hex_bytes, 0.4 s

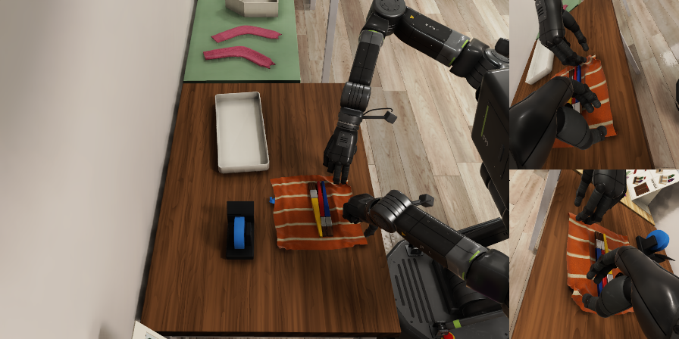R 233 1025 919, 0 100 0, -37 0 -93, 24, tips 15 27 124, 24 66 125, 6 66 125, -10 40 66, -21 39 60. L 264 1025 743, 0 100 0, 31 0 -95, 30, tips 15 -25 124, 23 -70 125, 7 -70 125, -10 -40 66, -22 -39 60. Base. Camera 1078, -1 74 68, 100 1 0

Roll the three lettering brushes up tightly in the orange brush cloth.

8437728007F37FD644C00800800800800800800800800800800800800800800800800800800800800800AF3800800800800800800800800800800800800800800800800800800
